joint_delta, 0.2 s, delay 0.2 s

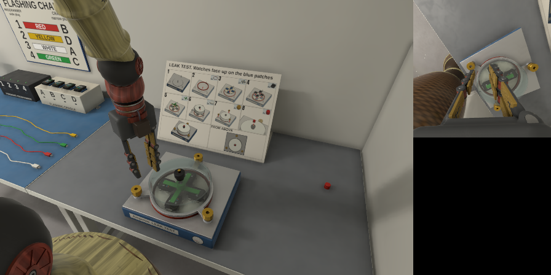R joints -27 -4 37 118 1 28 131, 366 173 927, 0 0 -100, 97 -25 0, 37. Torso joints 234. Base. Camera 66 -241 1393, 65 45 -61, 56 -83 -3

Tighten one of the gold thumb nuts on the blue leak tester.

R556545481438492539028500
